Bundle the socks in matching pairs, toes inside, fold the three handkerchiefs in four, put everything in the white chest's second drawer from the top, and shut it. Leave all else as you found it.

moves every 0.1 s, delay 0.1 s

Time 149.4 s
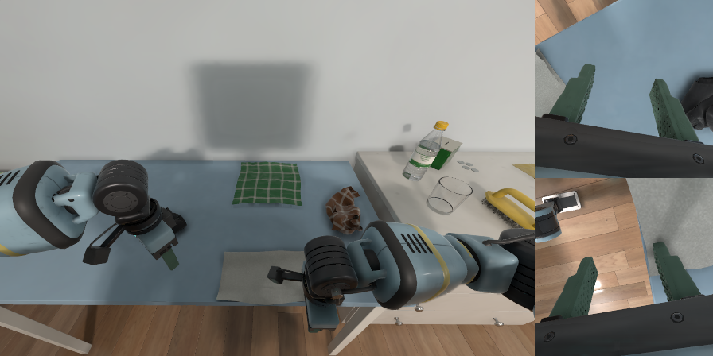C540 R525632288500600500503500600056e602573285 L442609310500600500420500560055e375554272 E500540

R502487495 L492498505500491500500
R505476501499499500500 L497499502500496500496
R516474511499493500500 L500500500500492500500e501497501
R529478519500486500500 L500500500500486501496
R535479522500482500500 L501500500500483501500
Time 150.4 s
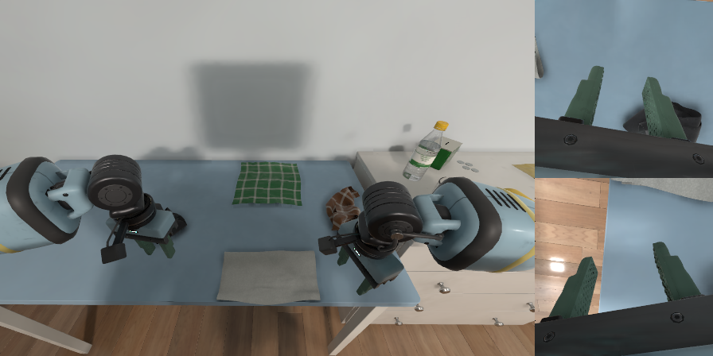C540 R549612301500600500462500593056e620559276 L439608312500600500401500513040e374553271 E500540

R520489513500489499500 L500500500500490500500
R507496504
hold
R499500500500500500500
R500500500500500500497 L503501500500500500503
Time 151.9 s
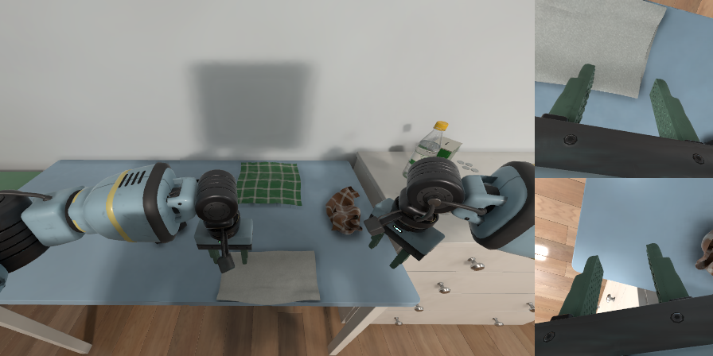C540 R568609310500600500450500587044e630554265 L481616312500600500400500501056e404560292 E500540

R508499503 L538513499
R502500501500500500497 L529518499
L524520500
L521520500
L513519500
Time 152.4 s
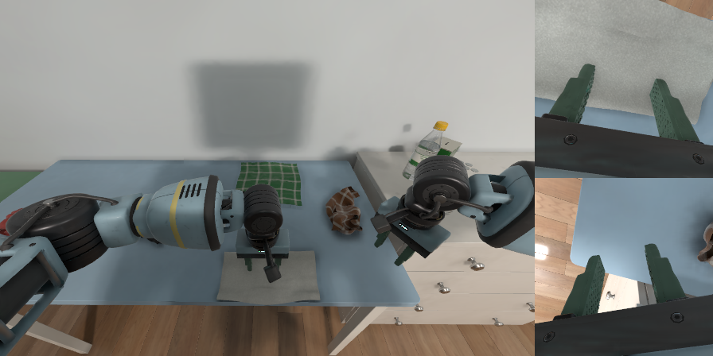C540 R571608311500600500451500587041e631554263 L499625311500600500400500501056e423566297 E500540

L505516500
R500500500 L500509500
hold
hold
hold
L500501500
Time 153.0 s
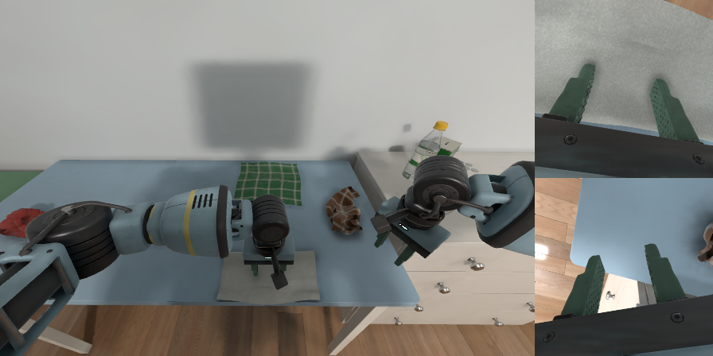C540 R571609311500600500450500587041e631554263 L502631311500600500400500501056e426569296 E500540

L500503500
L500504500
L500504500
L500504500
L500504500
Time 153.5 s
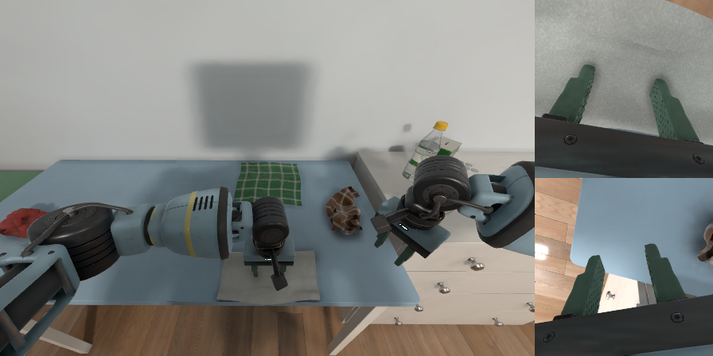C540 R571609311500600500450500587041e631554263 L502632311500600500400500501056e426570296 E500540

L500504500
L500505500
hold
L500504500
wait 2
L500504500500500500494
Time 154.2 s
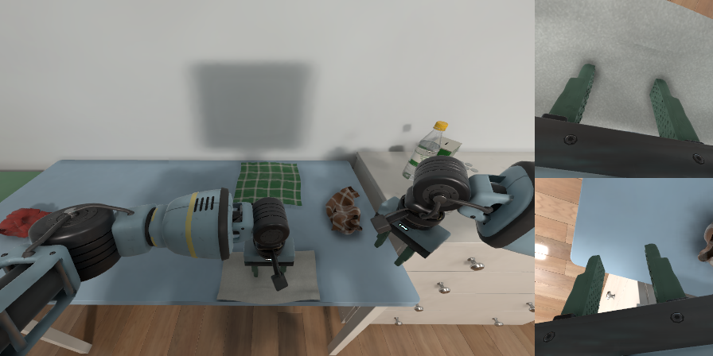C540 R571609311500600500450500587041e631554264 L502633311500600500400500501056e426570296 E500540

hold
L500503500
hold
L499504500500500500495
hold
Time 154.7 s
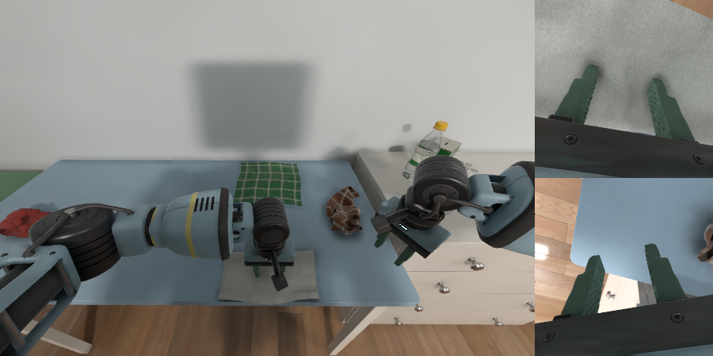C540 R571609311500600500450500587041e631554264 L502633311500600500400500501045e426570296 E500540

L499504499500500500497
hold
L499504499499500500497
hold
L500504500500500500497
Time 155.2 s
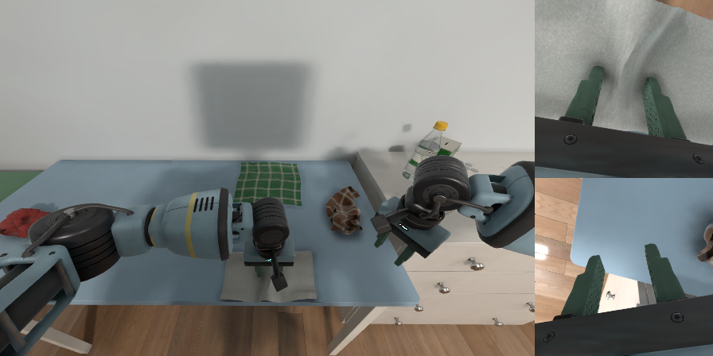C540 R571609311500600500450500587041e631554264 L502633311500600500400500501040e426570296 E500540

hold
L499504499500500500497
hold
L500504499499500500497
hold
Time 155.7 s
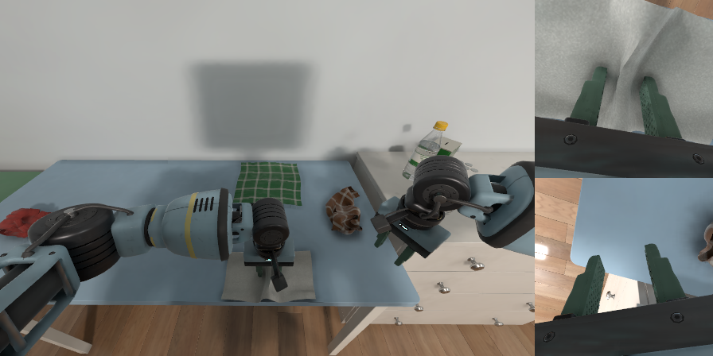C540 R571609311500600500450500587041e631554264 L502633311500600501400500501031e426570296 E500540

L500504500499500500497
hold
L499504499500500500497
L499504499500500500490
L499504499500500500497
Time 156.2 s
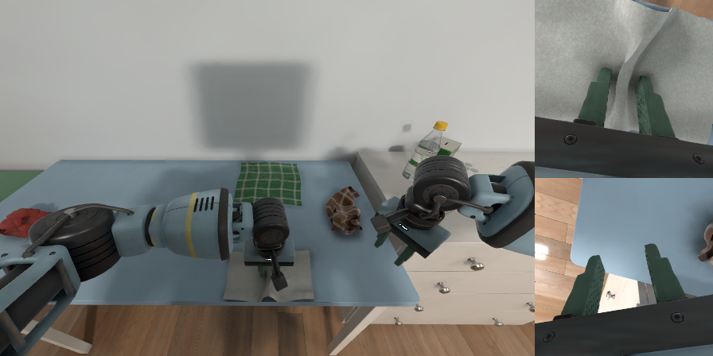C540 R571609311500600500450500587041e631554264 L502633311500600500400500501020e426570296 E500540

hold
L499504500499500501494
hold
L500504499500500500500
hold
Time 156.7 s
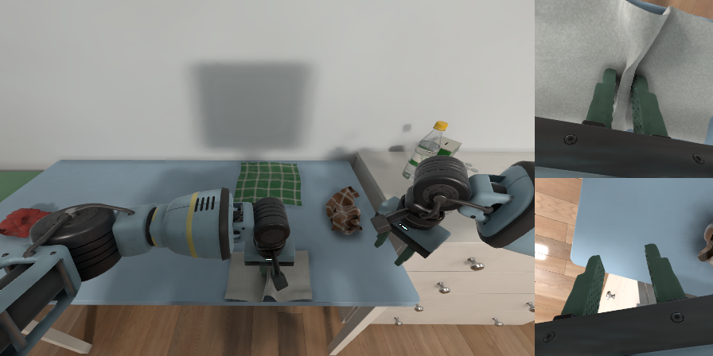C540 R571609311500600500450500587041e631554264 L502633311500600500400500502017e426570296 E500540

L499504500500500500494
hold
hold
hold
L499504499499500500496
hold
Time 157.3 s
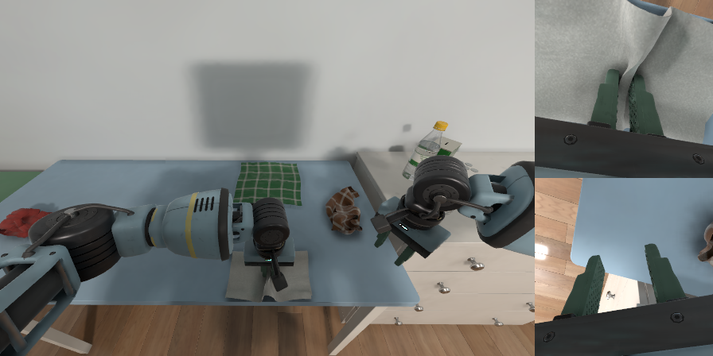C540 R571609311500600500450500587041e631554264 L502633311500600501400500502012e426570296 E500540

hold
hold
L499505500500499501495
hold
L499504499
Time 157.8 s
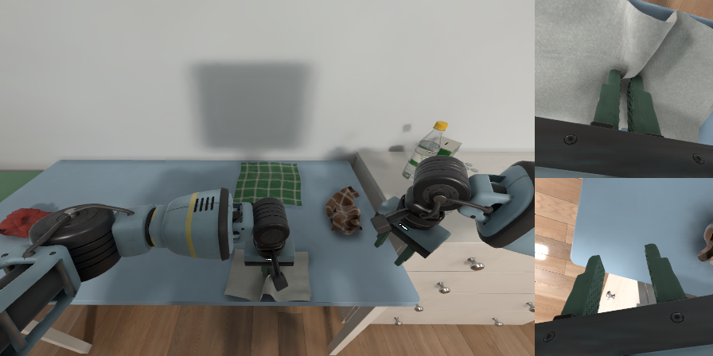C540 R571609311500600500450500587041e631554264 L502633312500600500400500501009e426571296 E500540

hold
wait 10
L499494500
L498488500
L499483501
L499482500
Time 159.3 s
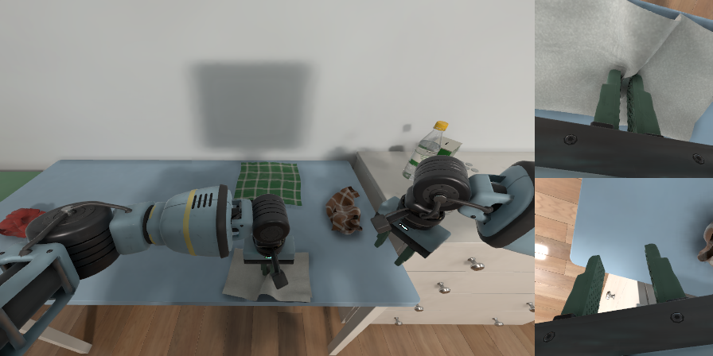C540 R571609311500600500450500587041e631554263 L501629311500600500400500501009e426569296 E500540

L499480501
L499481501499500500500
L500481501
L499481500500501500500
L497478502500504500500
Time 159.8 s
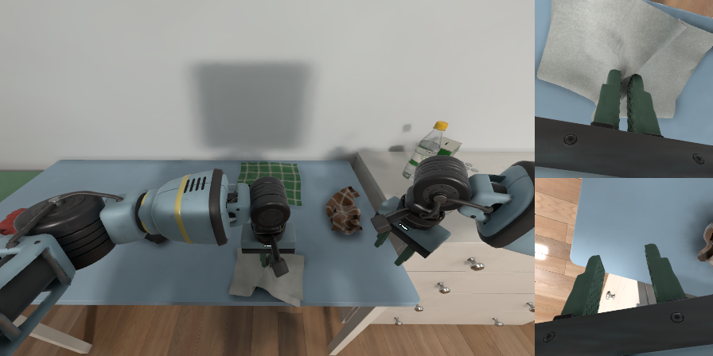C540 R571609311500600500450500587041e631554263 L501619312500600500400500501009e425565297 E500540

L495476505500506500500
L495475507500507500500e496482503
L495475506499508500500
L495475506499508500500
L494477506500508500500
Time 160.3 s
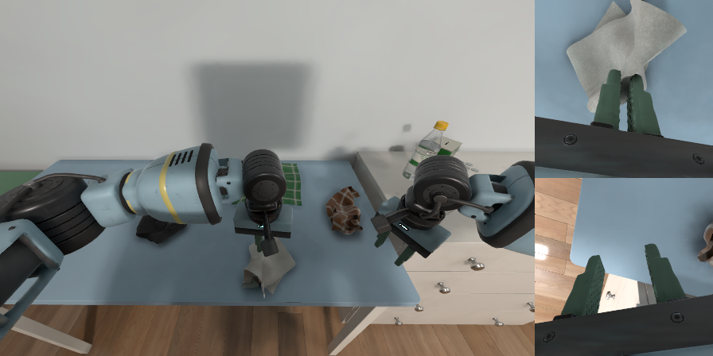C540 R571608311500600500450500587041e631554263 L499606314500600499401500513009e423557298 E500540

L492486507501511501500
L491495508502515501500
L490500508502517502500
L491500508502517502500
L491499508502517502500
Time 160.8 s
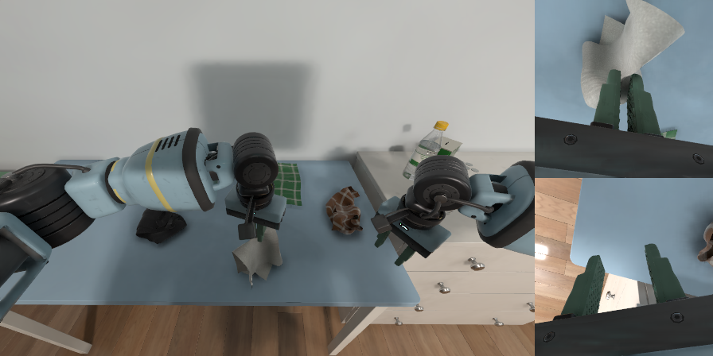C540 R571608311500600500450500587041e631554263 L494601318498600502407498538009e421553298 E500540

L491499508502517501500
L491500508501517501500
L491500508501516501500
L491500508502516502500e492494498
L491500508502517502500
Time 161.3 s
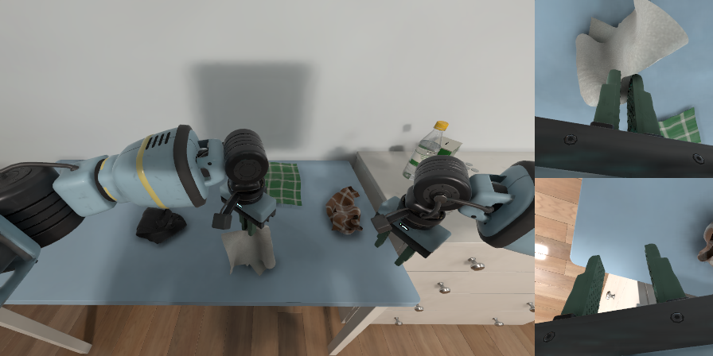C540 R571608311500600500450500587041e631554263 L489600322497600505423494564009e417552298 E500540

L491499508502517501500
L491500508502517501500
L491499508502517501500
L491499508502516502500
L492499508502516502500
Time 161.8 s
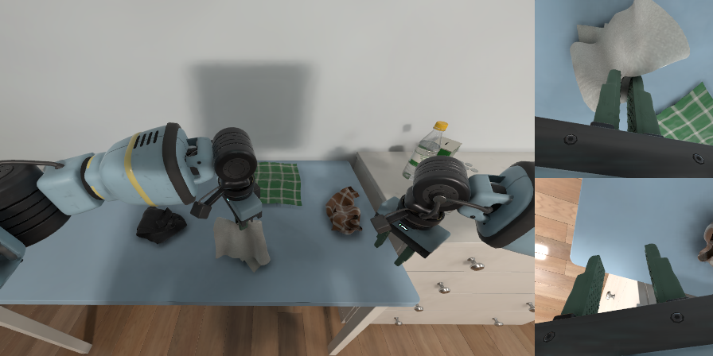C540 R571609311500600500450500587041e631554263 L484600327497599510448490585008e413550297 E500540

L492500508502517501500
L491500508501517501500
L491500508501517501500
L491499508502517502500
L491499508502517502500
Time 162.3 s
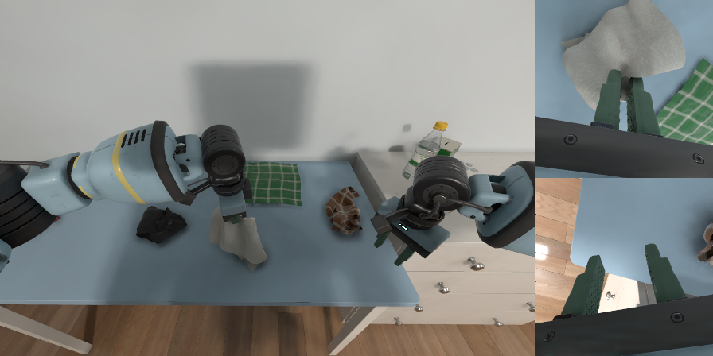C540 R571609311500600500450500587041e631554263 L480600331498599514477486596008e409550296 E500540

L492499508502517501500e492495497
L492500508502515501500
L495500505501509501500
hold
L500500500
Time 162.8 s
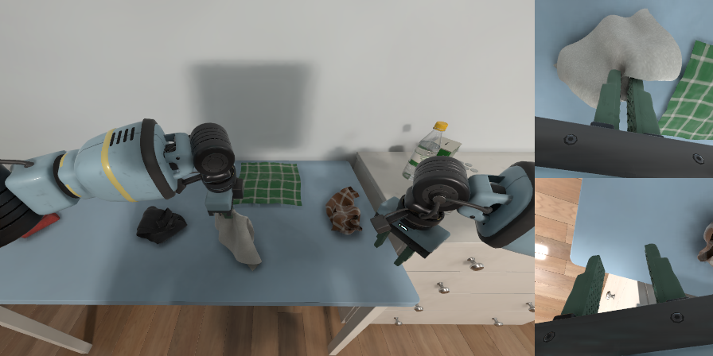C540 R571609311500600500450500587041e631554264 L476600335500599517501483599008e406548294 E500540

L500500499500500500500
hold
L500500500
hold
hold
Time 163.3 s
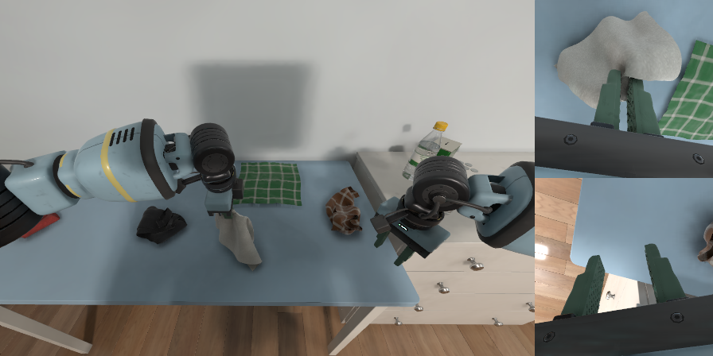C540 R571609311500600500450500587041e631554264 L476600335500599517501483599008e406548294 E500540

hold
hold
hold
hold
hold
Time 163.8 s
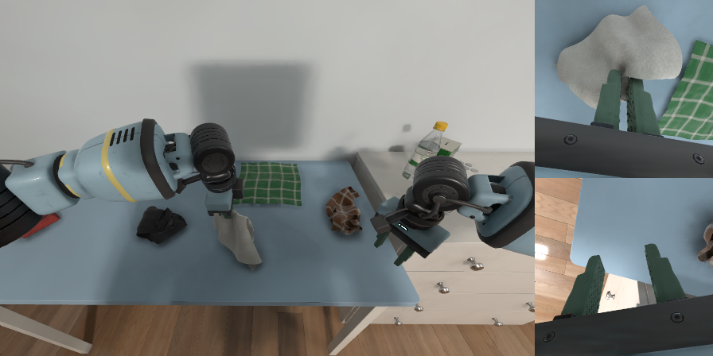C540 R571609311500600500450500587041e631554264 L476600335500599517501483599008e406548294 E500540

hold
hold
L501501496503500500500
L502503491505500500500
L503504489506500500500
L503504489506500499500
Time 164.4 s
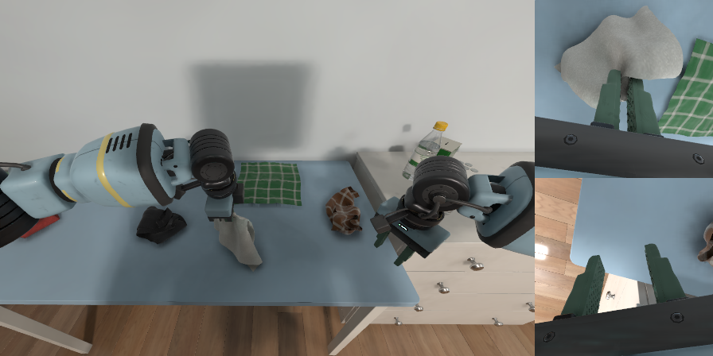C540 R571609311500600500450500587041e631554264 L477601332500598522501478598008e405549294 E500540

L503504489506500499500
L503504489505500500500
L503504490505500500500
L503504490506500500500
L502506489506500500500
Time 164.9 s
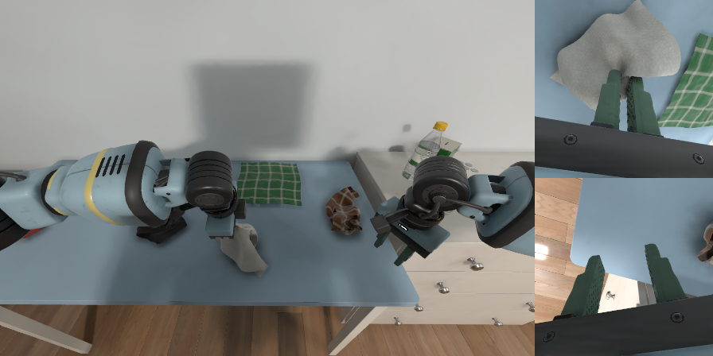C540 R571609311500600500450500587041e631554264 L478603327501595532501468595008e403550293 E500540

L501508488506500500500
L500509488506500500500
L500509488506500500500
L500510488506500500500
L500509489506500500500e499503500
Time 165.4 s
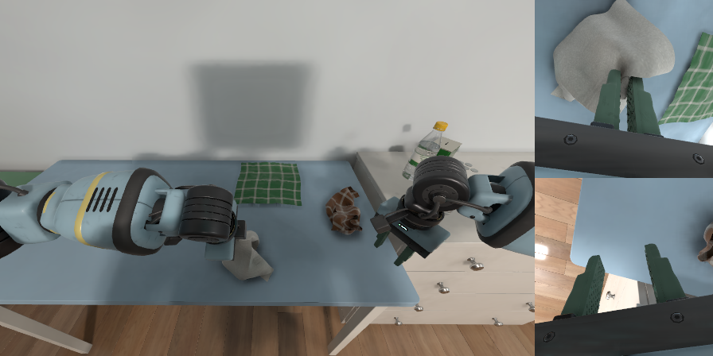C540 R571609311500600500450500587041e631554264 L479607320501590543501457590008e402553292 E500540

L500509488506500500500
L500509488506500500500
L500509488506500500500
L500510489506500500500
L500509489505500500500
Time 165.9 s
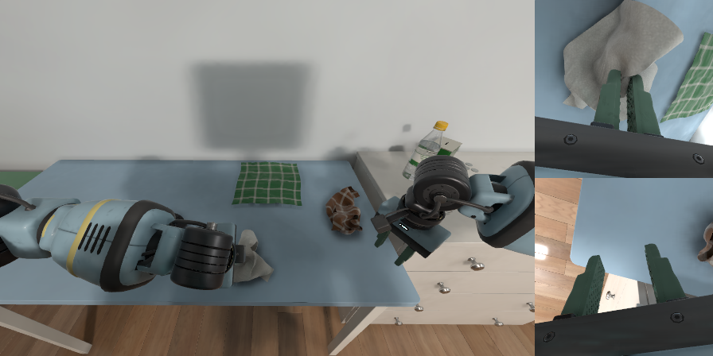C540 R571608311500600500450500587041e631554263 L479612314501585553501447585008e402556292 E500540

L500509489505500500500
L500510489505500500500
L500510490505500500500
L500509490505500500500
L500509489505500500500
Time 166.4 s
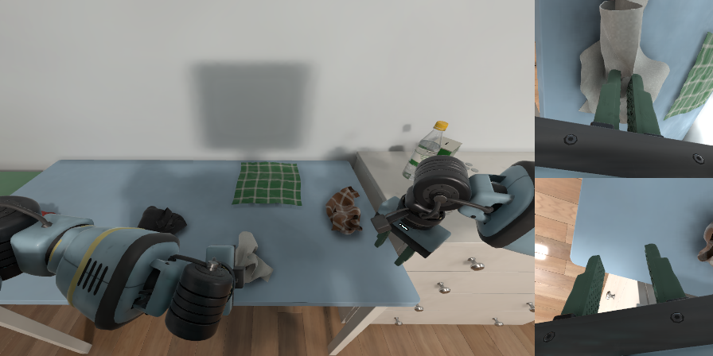C540 R571608311500600500450500587041e631554263 L479617308501579561501439579008e404562292 E500540

L500509489505500500500
L500509490505500500500
L500509490505500500500
L500510489505500500500
L500510489504500500500
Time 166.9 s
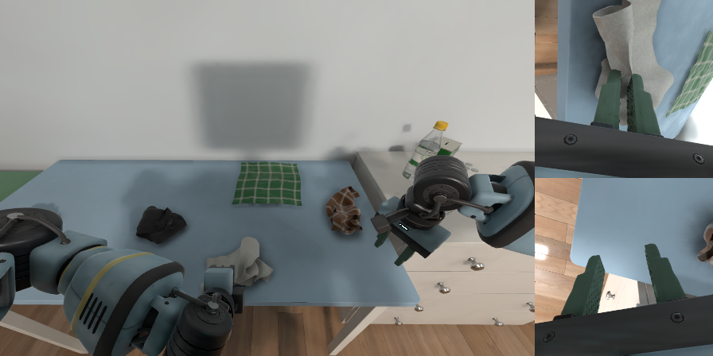C540 R571608311500600500450500587041e631554263 L479622303501573568501432573008e406568291 E500540

L500510488504500500500
L500510487503500500500e508510499
L500510487503500500500e508510499
L500510488503500500500e508511498
L500510488503500500500e507512498
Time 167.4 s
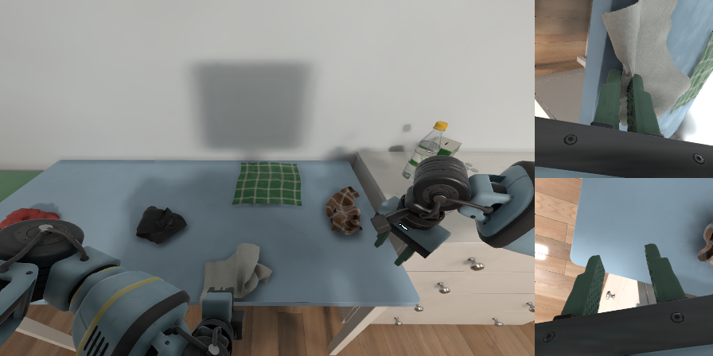C540 R571609311500600500450500587041e631554264 L479627296501568573501427568008e410574291 E500540

L500506493
hold
L500500500
hold
L500500500500500500510
L500499500
